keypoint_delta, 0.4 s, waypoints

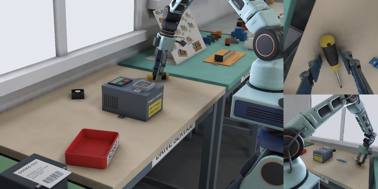R 87 567 1714, -20 98 -5, 24 -1 -97, 52. Base. Camera 593, 1 36 93, 100 -3 0

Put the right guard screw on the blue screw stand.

R495455478509500470498501531 B500500500
